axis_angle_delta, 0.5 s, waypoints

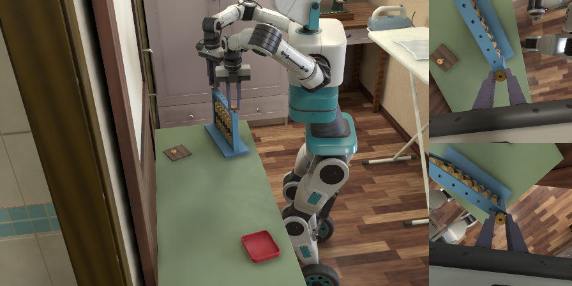R 458 -49 223, 0 0 -100, 80 -59 0, 22. L 348 165 224, 0 0 -100, -99 -15 0, 23. Base. Camera 141 1799 1081, 15 -84 -53, -99 -14 -5

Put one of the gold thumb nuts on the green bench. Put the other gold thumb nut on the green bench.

right position: 0.0 0.0 1.1; gripper: 0.0
left position: 0.0 0.0 1.1; gripper: 0.0
base: 0.0 0.0 0.0
